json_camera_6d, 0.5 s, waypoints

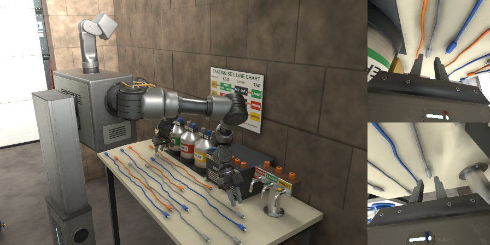R 229 345 1287, 28 95 -14, 84 -17 51, 27. L -156 171 1871, -25 70 67, -84 18 -50, 29. Base. Camera 785, -2 -95 -30
{"right": {"position": [0.229, 0.345, 1.287], "rotation": [-0.464, 0.265, 0.845, 0.840, -0.169, 0.515], "gripper": 0.027}, "left": {"position": [-0.156, 0.171, 1.871], "rotation": [0.474, 0.689, -0.549, -0.845, 0.179, -0.505], "gripper": 0.029}, "base": [0.000, 0.000, 0.000]}

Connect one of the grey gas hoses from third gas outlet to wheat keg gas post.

{"right": {"position": [0.241, 0.390, 1.283], "rotation": [-0.469, 0.265, 0.843, 0.833, -0.184, 0.522], "gripper": 0.027}, "left": {"position": [-0.171, 0.200, 1.903], "rotation": [0.480, 0.688, -0.545, -0.840, 0.179, -0.513], "gripper": 0.029}, "base": [0.000, 0.000, 0.000]}
